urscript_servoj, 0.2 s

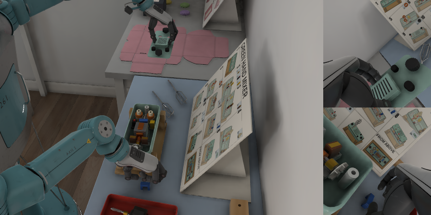R joints 96 52 -97 110 48 -69 77, 562 -239 35, 0 0 -100, 99 -14 0, 19, tips 17 24 106, 17 71 107, 6 44 74. L joints 105 59 -88 87 80 -60 22, 623 340 146, 1 -3 -100, -99 17 -2, 41, tips 15 -19 124, 24 -75 126, 7 -76 126. Torso joints 248. Base. Camera 603 -784 768, 1 76 -65, 100 -2 -1
servoj([1.6738, 0.9083, -1.6929, 1.9283, 0.8307, -1.2097, 1.3396]) # right
rq_move(206) # right
set_thumb([0.017, 0.024, 0.106]) # right
set_index([0.017, 0.071, 0.107]) # right
set_middle([0.006, 0.044, 0.074]) # right
servoj([1.8246, 1.0290, -1.5345, 1.5234, 1.3946, -1.0412, 0.3822]) # left
rq_move(145) # left
set_thumb([0.015, -0.019, 0.124]) # left
set_index([0.024, -0.075, 0.126]) # left
set_middle([0.007, -0.076, 0.126]) # left
set_torso([0.248])
set_base([0.000, 0.000, 0.0000])

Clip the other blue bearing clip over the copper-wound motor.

servoj([1.6390, 0.9082, -1.7022, 1.9181, 0.7952, -1.1749, 1.3383]) # right
rq_move(205) # right
set_index([0.016, 0.071, 0.108]) # right
rq_move(184) # left
set_thumb([0.019, -0.058, 0.110]) # left
set_index([0.022, -0.054, 0.120]) # left
set_middle([0.006, -0.056, 0.119]) # left
set_base([0.000, 0.000, 0.0001])
